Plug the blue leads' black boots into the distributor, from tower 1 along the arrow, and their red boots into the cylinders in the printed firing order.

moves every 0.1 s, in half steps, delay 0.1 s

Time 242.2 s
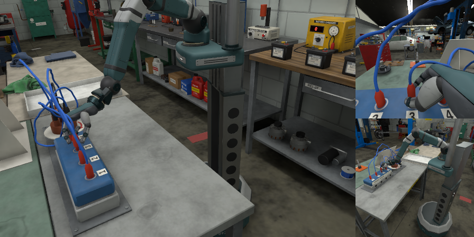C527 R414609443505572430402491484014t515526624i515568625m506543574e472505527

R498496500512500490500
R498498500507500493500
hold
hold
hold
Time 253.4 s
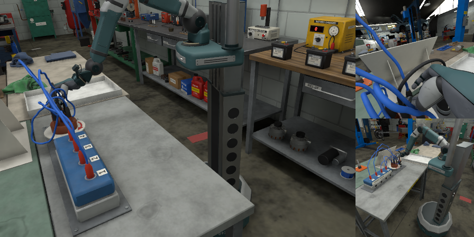C527 R370603505474564428406501535010t512529623i515567625m507544574e455498555

R492510497t506495501
R492510503t507493502
R491510507502502502500t508491502
R489510509t509488502
Rt510486503
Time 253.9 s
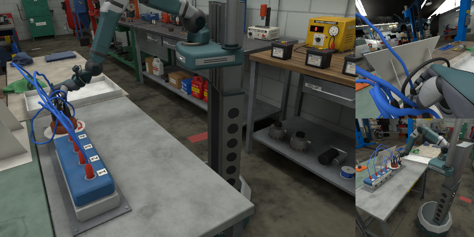C527 R371603502475564427406501533005t511535623i515567625m507544574e455498553

Rt512484503
Rt513481503
Rt514480503
Rt515478503i500499500
Rt516476503
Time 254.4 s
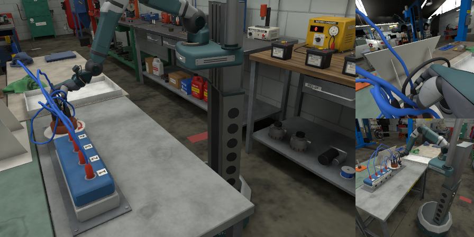C527 R371603502475564427406501533004t511536622i515568625m507544574e455498553

Rt511491504i499500500
R484512512t506497503i500501500
Rt505499502
Rt505501502
R481512518t505496501i500498499
R481512520t506508497i502486496m500500499
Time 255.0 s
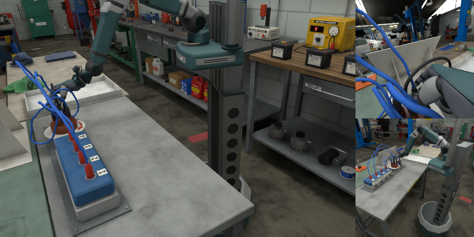C527 R372603501475564427406501533001t510541623i515570626m507544574e456499553

R481512520t508520491i504474492m500500497
Rt508528486i505467487
Rm500500497
R486510516m500500497
Rm500500497
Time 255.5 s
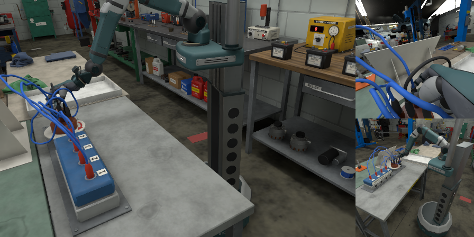C527 R371604502475564428406501533000t512541623i517564625m507544571e455499553

Rt507529485m500500497
Rt507530485m500500497
hold
Rm500500497
Rt507533483i504469485m500500497
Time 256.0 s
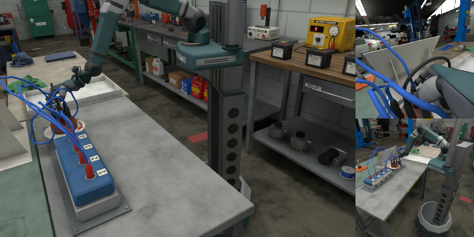C527 R370604502475565428406501534000t513540624i518563625m507544567e455499554

R490512511t507536480i504466483
R492518511t507537479i505466482m500501498
R494524511
R494528511i506465482
R494532511t507538479
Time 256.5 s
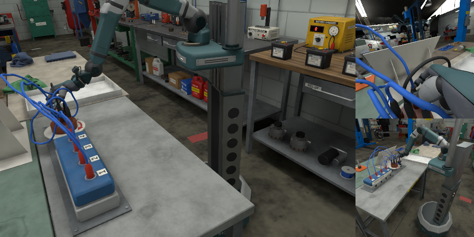C527 R370604502474564428406500534000t513540624i517562625m507544563e455500553

R494536511
R494536511
hold
R494526511
R494518511
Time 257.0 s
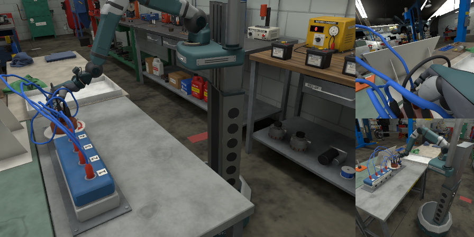C527 R370604502474563427406500534000t516539624i517562625m507545563e454500553

R492512511
R492510511
R494510511
R494510511
hold
hold
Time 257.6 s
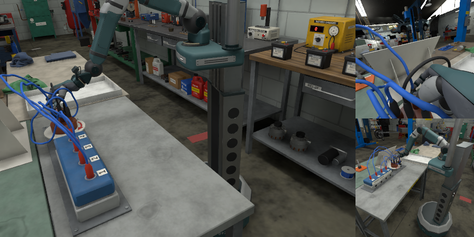C527 R370604503474564428406500534000t514539624i516562625m507545563e455499554

R494506511t506538480i506467483
R494502511t504524489i503478491m500499503
R493500509505500497500t502502498i500494499m500499507
R493498509509498493500t502491500i500502501
R493496507511498492500t503491500i500503501m500500505
R493492507509498491500t503492500
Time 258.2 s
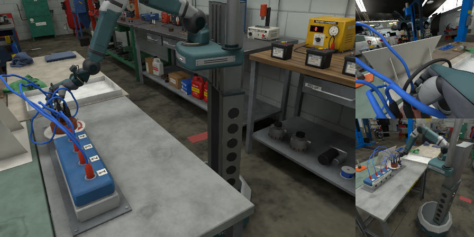C527 R370604503477567430406502533002t513535624i515562625m507543568e455498554

R495490505509498493500t503493500m500500502
R495492505509498495500t504493501m499500502
Rt505494501m499500502
R497496508502500498500t506493501m500500502
Rm500500502
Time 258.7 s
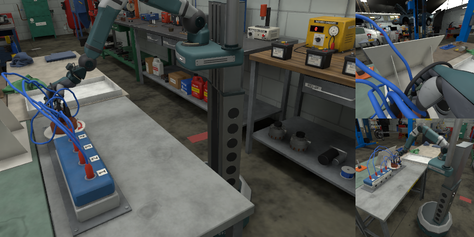C527 R370603502483573434405505531008t513531623i516565626m506543572e456496554

Rm500500502
Rt507492502
Rt508491502
Rt505498502i500494500
Rt503501502
R492498511t503502501i500494500
R492500513t504503501i500500499
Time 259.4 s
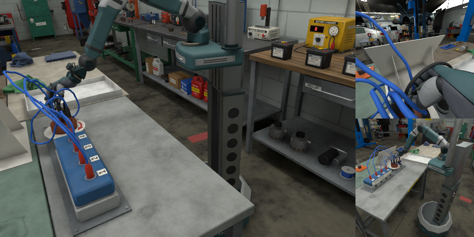C527 R370603502483573434405506530003t512534624i515562626m506543574e457496554

R492500515t503504500
R492500517
R492500515502502500500t503505499i501491498
Rt505519492i504476491m500500497
Rt507531483i507464482
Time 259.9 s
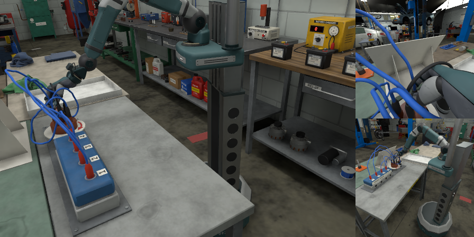C527 R370603502483573434405506530000t513539624i515562625m506544574e456496554

Rt507536479i508462478m500500497
Ri508465479m500500497
Ri507467480m500500497
R493498517t507533481m500500497
Rm500500497
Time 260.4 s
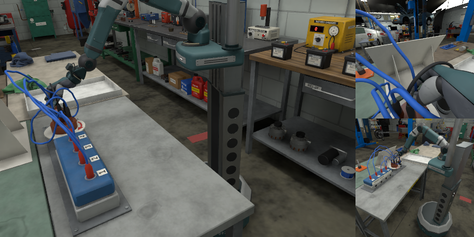C527 R370603501483573434405506530000t513542623i517554623m506544570e456496554

R493500517
R495506518t507534481m500500497
R495512518
R495518518m500500497
R498524516
R498528516
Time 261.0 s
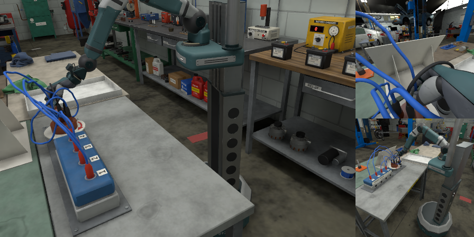C527 R370603501483573433405505530000t514542623i517553623m506544565e456497554

R499528518t505531481i506471482m500501499
Rt504532481m500501499
R502524516
R502514516
R500506516
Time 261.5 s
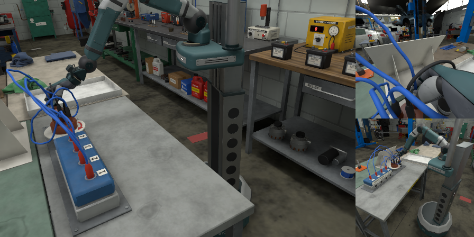C527 R369604501482572433405504530000t518544623i518551623m506545563e456498554

R500502516i506470481
R500500516
Rt503534480
Rt498496501i499502502m500499511
hold
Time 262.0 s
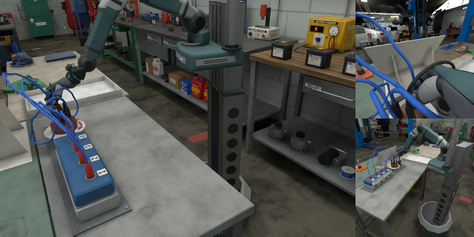C527 R369603501483573434405505530000t517543623i517552623m506545563e456497554

Rt498498501i499504502
Rt500517494i502488494m500500502
R500504514t502532485i505475485m500500497
Rt504539478i507467478
Ri506469480m500500497
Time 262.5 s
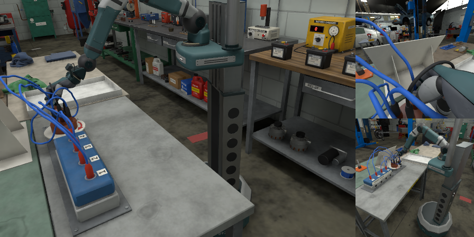C527 R369603501483573434405505531000t518542624i518551624m506544573e456497554

Rm500500497
Rm500500497
Ri506470480m500500497
R500502514t502530484i505475485m500500499
R500500514t499511494i501492495m500500503
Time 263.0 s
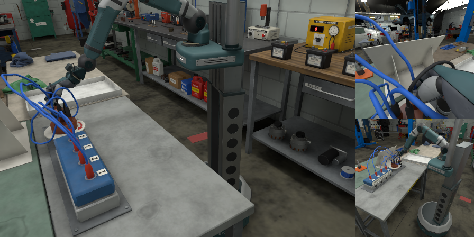C527 R369603501483573434405505531000t518542624i517551624m506544567e456497554

Rt497492500i498509501m500500502
R500498516t497487501i498513502m500498504
R499498520t497486501i498515502m500499504
R499500518t497488500i498513501
R499502510500502500500t497492499i499504500
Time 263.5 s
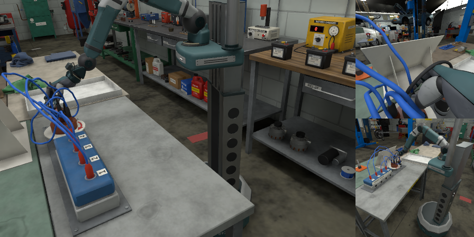C527 R369603504482573434405505531009t516529625i515564625m506542572e456496555

R500502502i500499500m500501501
R502502500500500500500t498497500
Rt498499500
Rt499500501
Rt499501501
